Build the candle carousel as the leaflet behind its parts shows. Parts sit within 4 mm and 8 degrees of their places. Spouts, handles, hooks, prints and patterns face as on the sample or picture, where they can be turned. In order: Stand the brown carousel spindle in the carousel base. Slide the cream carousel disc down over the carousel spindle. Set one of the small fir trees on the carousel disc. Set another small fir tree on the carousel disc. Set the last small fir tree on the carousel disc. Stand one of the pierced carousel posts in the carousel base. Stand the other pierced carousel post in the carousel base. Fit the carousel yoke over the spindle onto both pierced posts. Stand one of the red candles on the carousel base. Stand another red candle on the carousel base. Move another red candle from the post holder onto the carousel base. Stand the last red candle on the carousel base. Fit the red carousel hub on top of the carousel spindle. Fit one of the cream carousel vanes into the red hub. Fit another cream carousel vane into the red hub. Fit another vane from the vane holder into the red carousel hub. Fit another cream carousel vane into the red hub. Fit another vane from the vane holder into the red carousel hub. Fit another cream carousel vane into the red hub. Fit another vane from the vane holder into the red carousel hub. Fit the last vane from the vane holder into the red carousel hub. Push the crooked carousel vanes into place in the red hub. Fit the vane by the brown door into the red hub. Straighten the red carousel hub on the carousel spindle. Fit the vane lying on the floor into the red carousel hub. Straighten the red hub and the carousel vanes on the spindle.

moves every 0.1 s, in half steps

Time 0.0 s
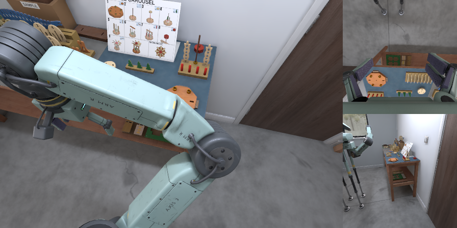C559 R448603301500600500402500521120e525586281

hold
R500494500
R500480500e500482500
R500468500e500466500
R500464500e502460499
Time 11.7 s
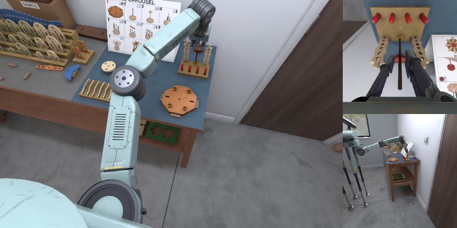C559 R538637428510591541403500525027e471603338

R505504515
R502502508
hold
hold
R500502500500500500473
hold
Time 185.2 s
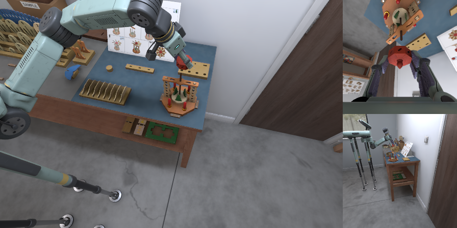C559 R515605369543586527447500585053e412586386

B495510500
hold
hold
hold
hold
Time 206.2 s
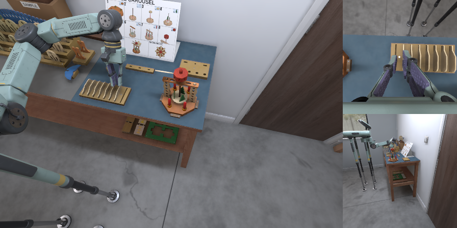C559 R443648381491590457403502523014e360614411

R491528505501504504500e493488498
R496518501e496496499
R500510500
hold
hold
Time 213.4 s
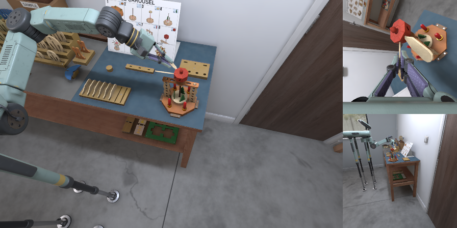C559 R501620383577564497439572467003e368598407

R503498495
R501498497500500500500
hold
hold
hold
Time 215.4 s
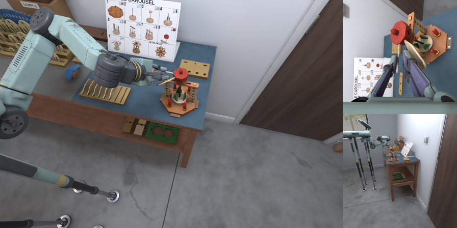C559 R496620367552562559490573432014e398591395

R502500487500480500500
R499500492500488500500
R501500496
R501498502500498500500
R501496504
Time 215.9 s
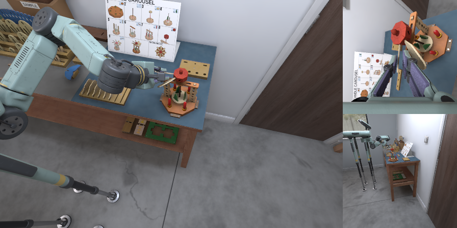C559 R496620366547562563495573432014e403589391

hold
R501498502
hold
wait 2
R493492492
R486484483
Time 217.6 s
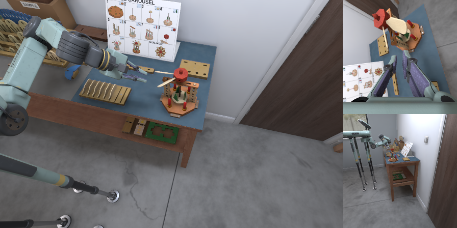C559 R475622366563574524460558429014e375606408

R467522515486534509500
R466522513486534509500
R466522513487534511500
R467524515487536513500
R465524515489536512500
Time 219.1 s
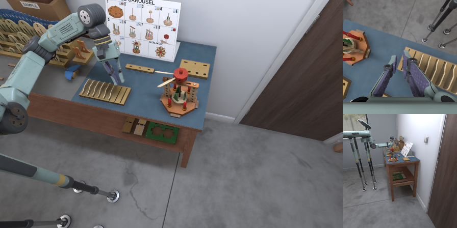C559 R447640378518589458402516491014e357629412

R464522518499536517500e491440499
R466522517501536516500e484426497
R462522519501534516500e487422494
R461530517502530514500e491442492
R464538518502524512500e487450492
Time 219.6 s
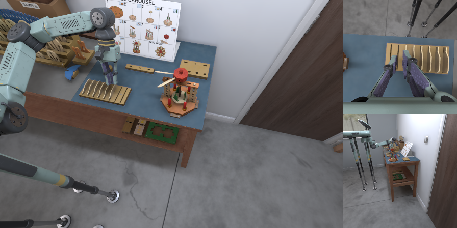C559 R437647382493590457402503521014e354614411

R475536512502514508500e487468494
R489528506e492482496
R496520501e497494499
hold
R500502500
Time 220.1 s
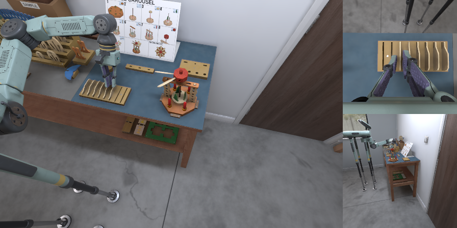C559 R435653384489590458403500525014e352609410

hold
hold
R500508500
R500516500
R501524502
R499528503
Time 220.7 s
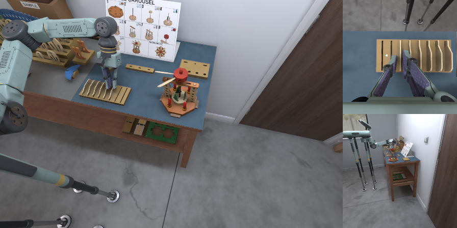C559 R435656384490590458403500524014e352611410

R498528501
R500520500
R502512499
hold
R500502500
R500500500500500500486
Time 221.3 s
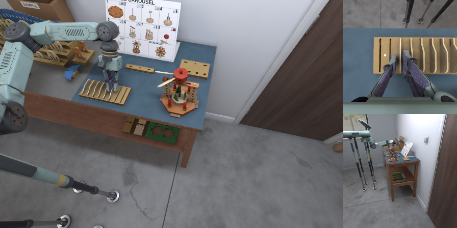C559 R435660384490590458403500524014e351614410

hold
R500500500
hold
hold
hold
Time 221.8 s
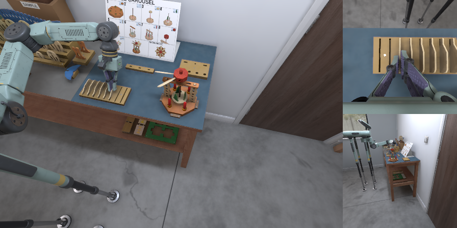C559 R435660384489590458403500524003e351614410

hold
hold
hold
hold
R500486500
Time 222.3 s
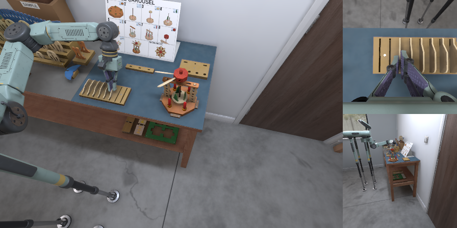C559 R435660384489590458403500524003e351614410

R504470501499500498500
R523452505499498496500
R543442509498494492500
R557444513497484484500
R561456514496476476500e501488497
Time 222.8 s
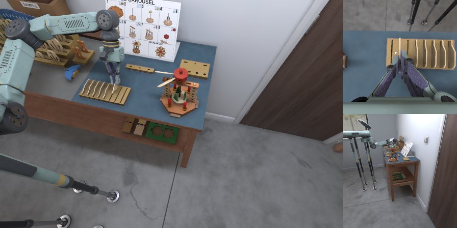C559 R443648385497590456402506519003e355610410

R562460516497472472500e491496499
R564460515499472471500e489500499
R564462515501472470500
R566462515501470470500
R565462513503470470500
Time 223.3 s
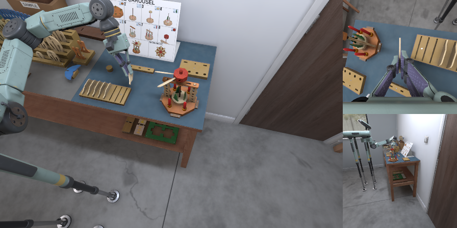C559 R459638389530586459405531495003e354609410

R565462513505470471500
R566462510505472471500
R566464508508472472500
R567464506510472472500
R566466504510472472500
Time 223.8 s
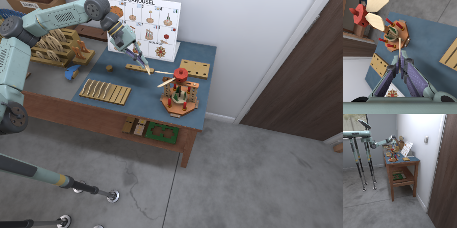C559 R477628392559577476420554474003e353606409

R568466501512472473500
R567468499513472475500
R568470489512476477500
R562476478509482482500e536462488
R546488473505490490500e536484495
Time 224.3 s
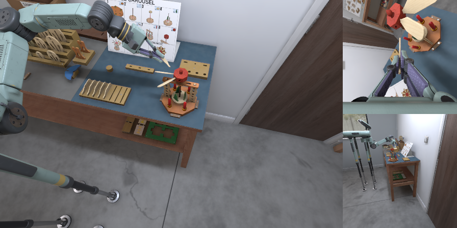C559 R494620390577564497439571465003e359596406

R526496477e527502500
R512500486502498499500e515506501
R506500492
R503500495500500500500
hold
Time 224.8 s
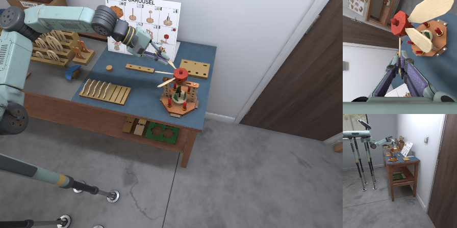C559 R498619387578563500441573465003e363596406

hold
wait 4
R501502497
R503502495
R504502492
R506500492
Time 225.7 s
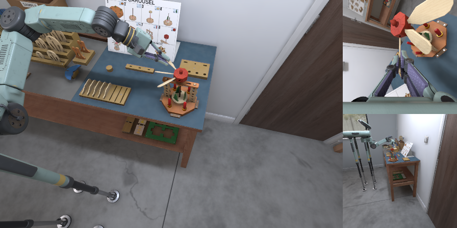C559 R498620386578563500441573464003e364596406

R506500492
R504500492
R503500495
hold
hold
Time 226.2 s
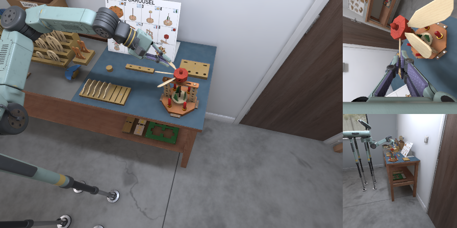C559 R499620384578563500441573465003e365596406

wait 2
R503500495500504500500
R508500491502506499500
R510500491502506499500
R510500493
R506500494500504500500
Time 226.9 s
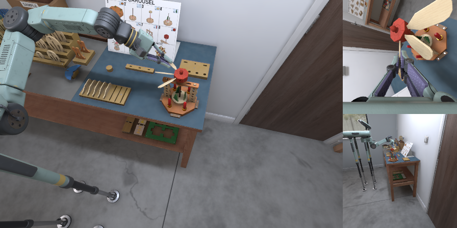C559 R501620383578562497440573467003e367597406

hold
hold
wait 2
R501498496
R503498495502500499500
R503498495
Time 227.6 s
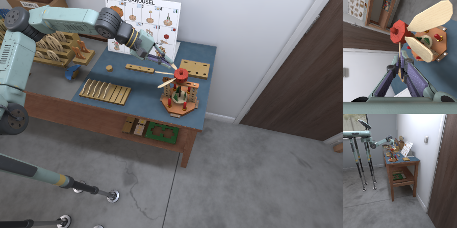C559 R501620382578563497440573468003e367596406

hold
hold
hold
hold
R497500497500492500510
R493500492500484500508e499488496
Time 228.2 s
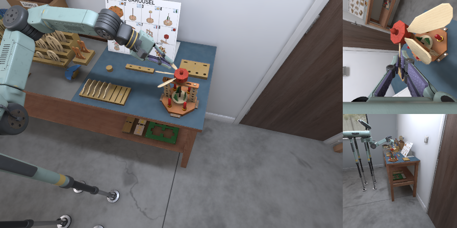C559 R501619381578562500441574467007e367595406

R487502487500474500500e503492497
R484502484497466499500e512498498
R486500482499462498500e523508501
R487500479499462498500e538514500
R489502478499460498500e548502493
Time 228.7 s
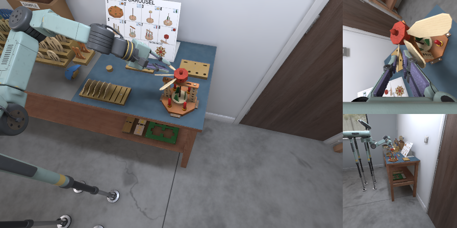C559 R498620376575561524455574450014e372596405

R489502478499460498500e556502490
R491502478499462498500e561500487
R494502475499462498500e570502482
R496502474499460498500e574492474
R498502473500460500500e571478465
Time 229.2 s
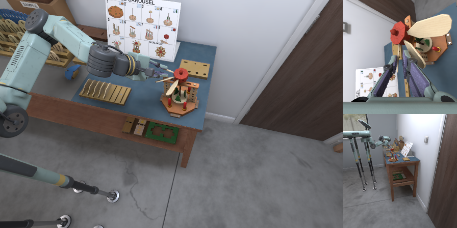C559 R496620370564560548478574437014e388596401

R499502477500462500500
R501502477500466500500
R502502480500472500500
R502500487500480500500
R500500494500488500500
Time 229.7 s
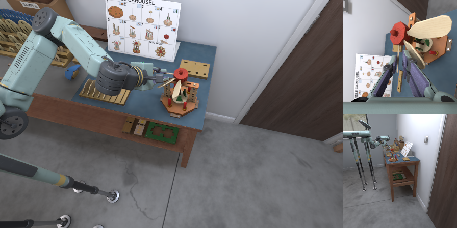C559 R496620365550560563494574433014e402590392

hold
R501498502500498500500
R501496504
hold
hold
hold
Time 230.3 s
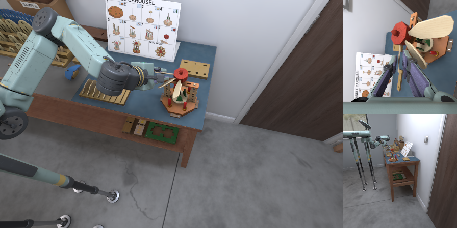C559 R496620366549560564495574433014e403589391

R493490492
R484482484
R472472473
R461468471500502500500
R447488486494512500500
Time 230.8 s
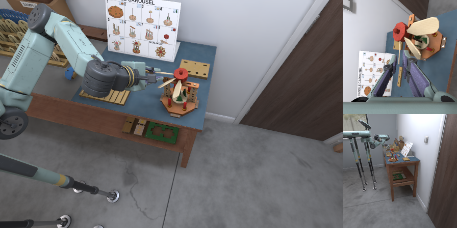C559 R489614360550560562494574433014e401586390

R442514508488524502500e430536556
R448526521484532503500e416558567
R458526520485534505500e418564558
R463524516483534507500
R464522518483534507500
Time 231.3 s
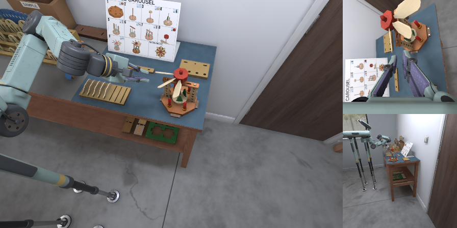C559 R477620364562569537471564429014e382599405

R464522518483536507500
R463522516485536507500
R463522514486534509500
R461524517487536511500
R461522517487536511500
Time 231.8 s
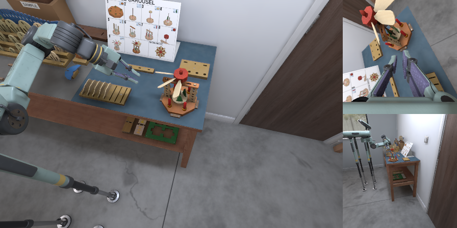C559 R467626368564577507444552435014e364617411

R461524517487536513500
R461522517488536514500e473560502
R463522516490534514500e479552500
R461524517490534514500
R461522515490536516500
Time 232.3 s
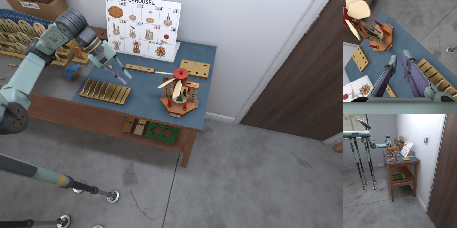C559 R457632373552583480421538452014e356632412

R461520517493536517500
R459522517493536517500
R459524517495534516500e497506499
R459524517495536518500e484482501
R461522517497534518500e477454501
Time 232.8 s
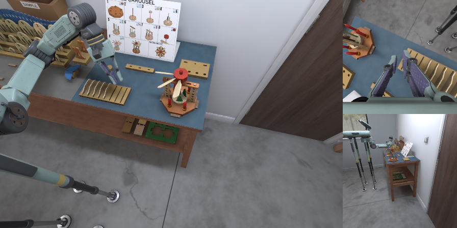C559 R446638377529587461405522479014e353634411

R461520517497534518500e475442502
R459522517499536517500
R460522519499536517500e489440497
R460520519502536518500e484422495
R456522520504534518500e485424492
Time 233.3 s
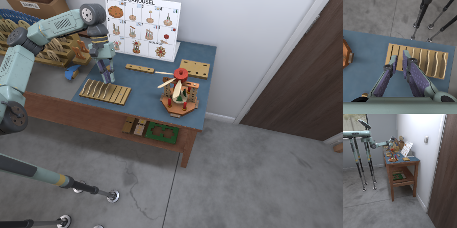C559 R435643382502590456401507511014e349619411

R458530520502530514500e489444491
R461538521502524512500e484452490
R471536514502514508500e487474494
R487528504e493496498
R496518501
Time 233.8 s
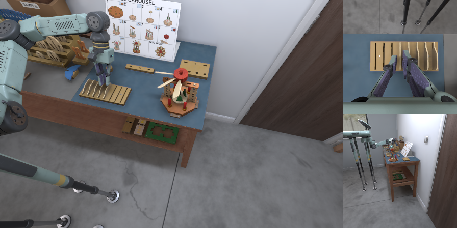C559 R428651385489590458403500525014e346610409

hold
R500502500
hold
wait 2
R500508500
R500516500
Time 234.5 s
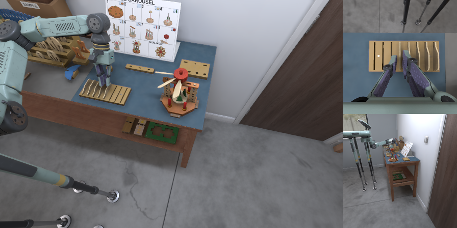C559 R428653385489590458403500525014e345611409

R500526500
R500532500
R500530500
R500522500
R500512500
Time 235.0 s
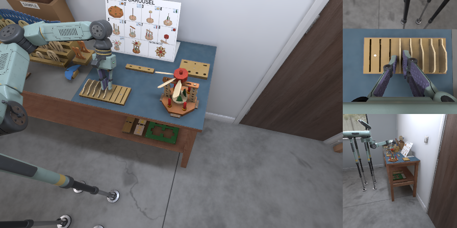C559 R428660385489590458403500525014e345615410

R500506500
hold
R500500500500500500486
hold
hold
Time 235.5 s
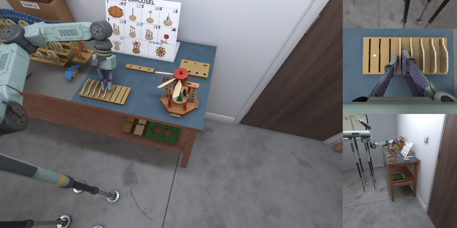C559 R428660385489590458403500525007e345615410

hold
hold
hold
hold
hold
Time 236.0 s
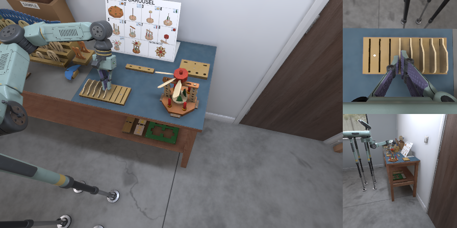C559 R428660385489590458403500525003e345615410

hold
hold
R502488499
R504474501
R520456502499500498500
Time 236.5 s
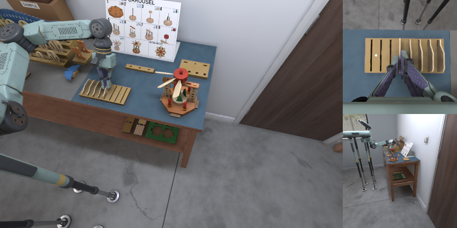C559 R429657385489590458403500524003e345614410

R537444505498496494500
R555446508498488486500
R564458509497480478500e508490499
R569462511498474473500
R566464510498472473500
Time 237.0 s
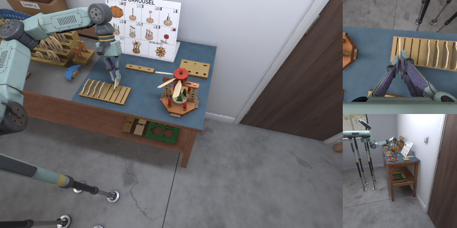C559 R444644388510589456402515510003e350610410

R566466510499472471500
R566466510501472470500
R564466509503474472500
R566466508503474472500
R563466507503474472500
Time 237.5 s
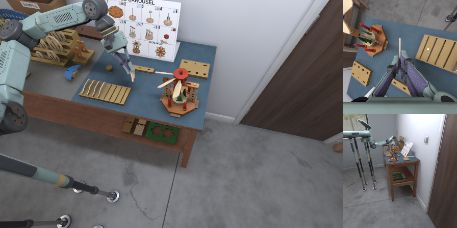C559 R461635390541583463409539487003e349611410

R565466506505472471500
R567466506508472472500
R565468506510474474500
R566468504510474474500
R566468504510472474500e506462492
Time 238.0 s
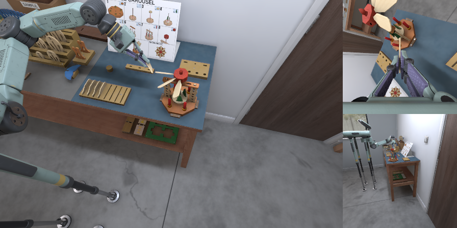C559 R479626392567572482426561471003e351607409

R566470502513472475500e511452488
R565468500514474477500
R568472489511482482500
R566476477507490489500
R546488475e544482494
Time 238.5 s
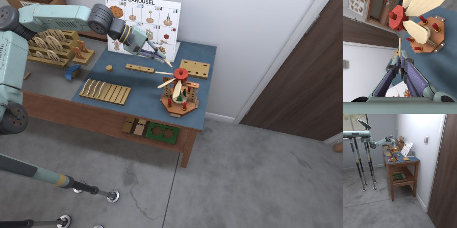C559 R496619389578562500441573466003e359596406

R524496477e530502501
R508500487e514516506
R504502492e511518507
Re506512504
hold
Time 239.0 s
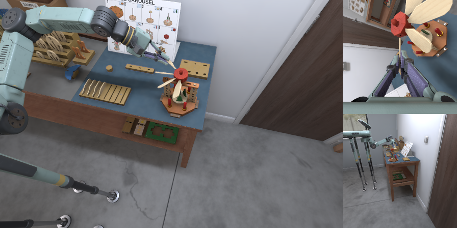C559 R498619386578562500442574466003e363598407

hold
hold
R500500500
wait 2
R503502497499498498500
R504504492
R505502490
R506500492
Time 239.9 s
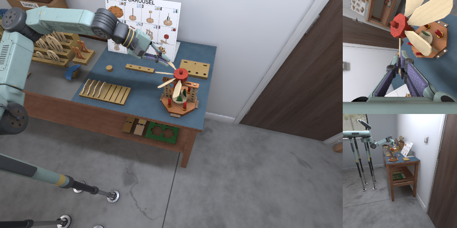C559 R499620385579562501443574465003e364598407

R504500494
R504500494
R503500495
hold
hold
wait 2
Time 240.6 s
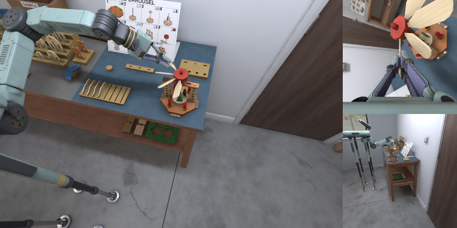C559 R499620384579562501443574465003e365597407

R504498494502504499500
R510498491502506499500
R511498490502506499500
R508498491502506499500
R504500494
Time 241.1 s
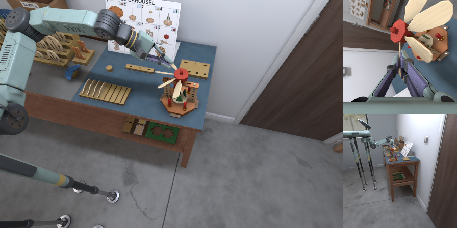C559 R501620382579562498441575469003e367598407

R503500497
hold
hold
hold
R496500495500494500510
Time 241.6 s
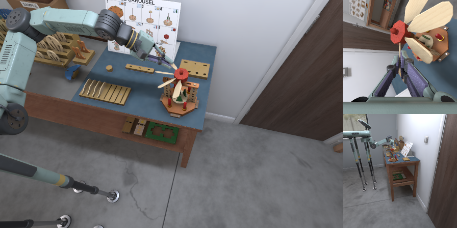C559 R502620382579561498441575469003e368598407

R493500492500484500508
R487500485500474500500e501478491
R484502484499468498500e511492494
R486502482499464496500e525508500
R488500481499460498500e535502497
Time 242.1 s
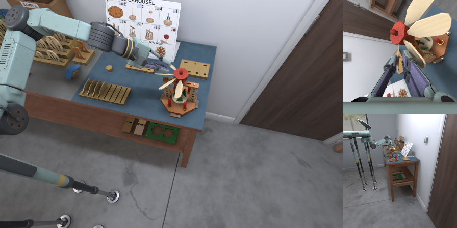C559 R498620377578560519453575454014e369595405

R489502478497460499500e549504495
R490502476499462498500e554500491
R492502475499462498500e565506487
R492502475499460498500e569498480
R494502475499460498500e574494474
